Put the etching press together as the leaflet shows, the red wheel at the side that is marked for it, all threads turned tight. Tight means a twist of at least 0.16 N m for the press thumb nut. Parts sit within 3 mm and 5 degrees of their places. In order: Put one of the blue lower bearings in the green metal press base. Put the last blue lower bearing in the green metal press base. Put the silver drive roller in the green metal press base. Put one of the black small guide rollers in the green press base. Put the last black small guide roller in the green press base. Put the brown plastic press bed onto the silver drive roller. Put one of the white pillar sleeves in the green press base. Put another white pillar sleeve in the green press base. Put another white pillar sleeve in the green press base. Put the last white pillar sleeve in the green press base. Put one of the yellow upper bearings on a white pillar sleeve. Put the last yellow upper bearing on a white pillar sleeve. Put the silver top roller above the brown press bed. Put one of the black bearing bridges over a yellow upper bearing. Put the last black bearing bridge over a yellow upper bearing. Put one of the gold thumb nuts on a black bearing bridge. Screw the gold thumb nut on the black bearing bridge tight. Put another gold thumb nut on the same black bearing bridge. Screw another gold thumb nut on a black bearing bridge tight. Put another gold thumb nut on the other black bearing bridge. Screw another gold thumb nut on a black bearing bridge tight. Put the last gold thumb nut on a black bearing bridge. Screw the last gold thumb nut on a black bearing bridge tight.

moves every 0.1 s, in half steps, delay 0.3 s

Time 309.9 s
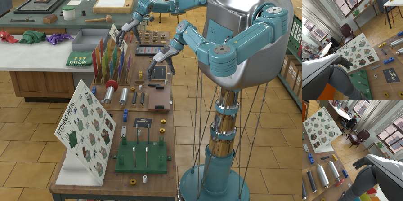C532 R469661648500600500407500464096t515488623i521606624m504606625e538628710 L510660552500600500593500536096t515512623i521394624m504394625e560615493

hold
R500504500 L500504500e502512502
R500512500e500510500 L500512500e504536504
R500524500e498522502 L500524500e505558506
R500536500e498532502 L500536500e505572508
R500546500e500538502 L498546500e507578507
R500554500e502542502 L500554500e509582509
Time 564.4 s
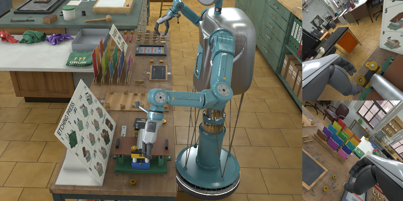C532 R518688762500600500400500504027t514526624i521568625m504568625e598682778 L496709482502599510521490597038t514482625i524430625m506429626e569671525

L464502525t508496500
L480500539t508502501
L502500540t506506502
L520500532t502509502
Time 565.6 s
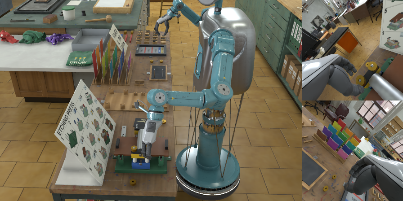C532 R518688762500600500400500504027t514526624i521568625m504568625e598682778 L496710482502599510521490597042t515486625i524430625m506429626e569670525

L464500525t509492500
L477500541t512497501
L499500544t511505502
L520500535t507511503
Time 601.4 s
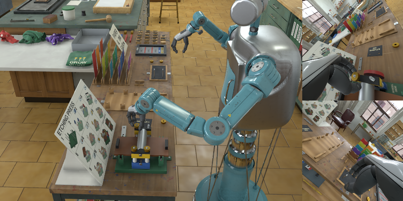C532 R543687685500600500400500504027t514526624i521568625m504568625e622682701 L483710526499600500571500429029t514475624i524430625m506432626e558679475

L501502497500496500500i499504499m500501499
Lt501492498i499509499m500504498
hold
L500502500499506498500t501490497i499510498m500505499
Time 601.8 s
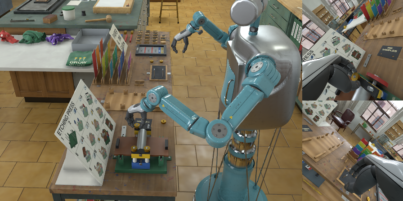C532 R543688685500600500400500504027t514526624i521568625m504568625e622682701 L483710526499600500589501454022t515470624i524432625m506435625e560681474

L502502499499534498500t501488496
L502502499499562498500t501486495i498511497m500505498
L500502500500570500500t500485495i498513497m500506498
L500500500500566500500t499483494i498515496m500507497
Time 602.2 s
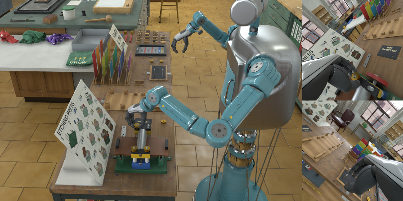C532 R543688685500600500400500504027t514526624i521568625m504568625e622682701 L483710527499600500587500451018t515469624i524434626m506437625e560681474

L503500501500562500500
L503500501500560500500t496483494i497515495
L503500501499560498500t495483494
L503500501499562498500
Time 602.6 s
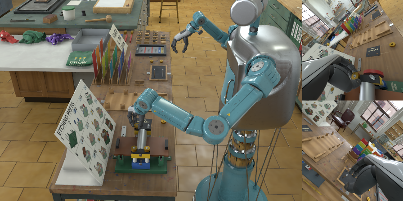C532 R543688685500600500400500504027t514526624i521568625m504568625e622682701 L482710526499600500551500414016t520467623i525434626m506438624e556677476

L504500503500562500500t492483494i498516495
L505500502500562500500
L508500502499562498500t496483494i498518494m501503499
L510498501499558498500
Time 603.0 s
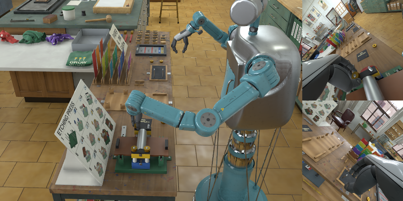C532 R542688685500600500400500504027t514526624i521568625m504568625e622682701 L481710526499600500516500401016t520467623i524433626m505440624e550674481

L508498498499538498500
Lt499485495i498513496m500503499
Lt500495498i499504499m500502499
Lt500500499i499499500m500500499
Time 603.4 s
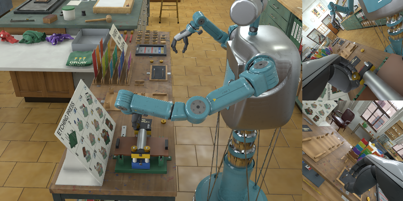C532 R542688685500600500400500504027t514526624i521568625m504568625e622682701 L481710527499600501476501403017t514468624i524434626m506440624e542667492

Lt500501500i499498500m501499500
Lt500501500i499498500m501499500
L505500497t500502500i500498500m501498500
Lt500505500i500496500m500495500
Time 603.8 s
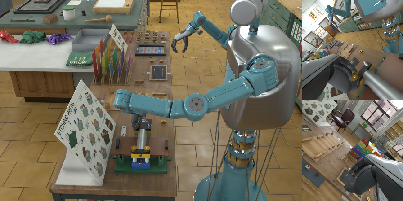C532 R542688685500600500400500504027t514526624i521568625m504568625e622682701 L482710527500600501473501404020t515470624i524432626m505438624e541665494

Lt500505500i500498499m501493500
Lt500504501m501494501
Li500501500m501496501
Lm500499500
Lm500501500
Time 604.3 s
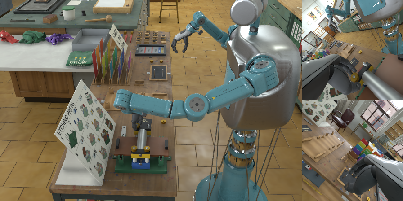C532 R543688685500600500400500504027t514526624i521568625m504568625e622682701 L482710526500600501472501404030t515475624i524429625m506431624e541665494

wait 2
L500482500
L502464503498498501500
L509446516498486501500
L521446529500472500500t501502500i500498500m500498500
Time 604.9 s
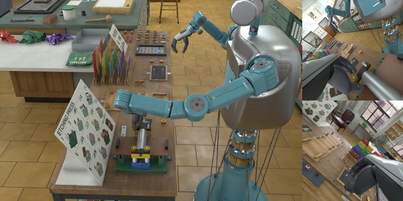C532 R543688685500600500400500504027t514526624i521568625m504568625e622682701 L482710526500600500472500404032t515476625i524429626m507430625e541665494

L535480547500454500500t501503500i500497500m500497500
L546520561500440500500
L551544570502436499500t500502500e556562457
L552550572503434501500e551556469
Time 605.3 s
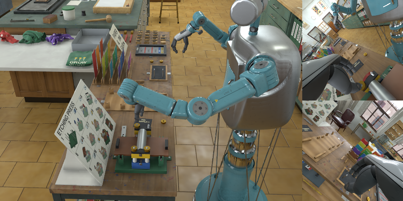C532 R543688685500600500400500504027t514526624i521568625m504568625e622682701 L485699531499600499486499401034t515477625i524428626m507429625e543666489

L552552572502434499500
L552552572502434499500
L552552572503436501500
L552552572503436501500
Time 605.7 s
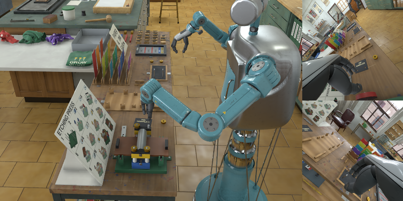C532 R543688685500600500400500504027t514526624i521568625m504568625e622682701 L497710547500600499539499408038t515480625i524427626m507427625e556681480

L547550568502436499500
L541544562500442500500
L534534548501454502500
L523524533501466502500
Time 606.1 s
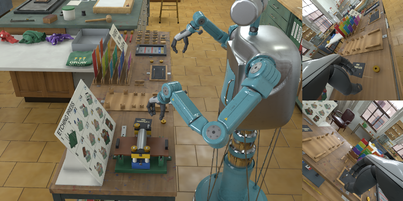C532 R543687685500600500400500504027t514526624i521568625m504568625e622682701 L507720560500600500573500431038t515480625i524427626m507427625e561690484

L512512516
L503504505500494500500
hold
hold
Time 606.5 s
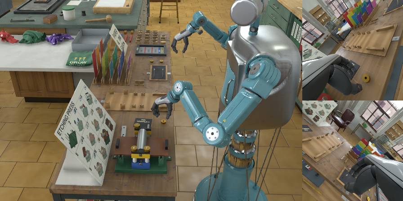C532 R543687685500600500400500504027t514526624i521568625m504568625e622682701 L513726570500600500590500456038t515480625i524427626m507427625e565700495

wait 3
L503512505
L506526510500502500500
L509536516
L508540514t500496500i500504500m500503500
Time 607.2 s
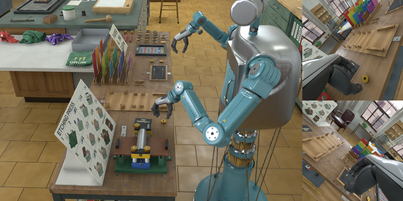C532 R543688685500600500400500504027t514526624i521568625m504568625e622682701 L513727570500600500591500458038t515480625i524427626m507427625e565700496

L505538509t500490500i500510500m500508500
L503532505m500509500
L501518502t500492498i500504499m500503499
Lt501484495i499508497m499507497
